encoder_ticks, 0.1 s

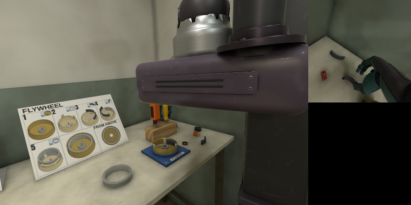R joints 64 94 52 64 66 -69 -58, 481 -446 66, 0 0 -100, -29 -96 0, 28, tips 15 25 124, 23 68 125, 6 68 125, -10 40 66, -21 40 59. Torso joints 884. Base. Camera -73 384 374, 60 -78 -20, -80 -60 -7
2775,3113,2638,2775,2801,1259,1391,28,15,25,124,23,68,125,6,68,125,-10,40,66,-21,40,59,884,0,0,2048

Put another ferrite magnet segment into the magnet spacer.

2769,3124,2635,2760,2799,1265,1389,22,15,30,124,23,64,125,6,63,125,-10,40,65,-21,40,59,884,0,0,2048
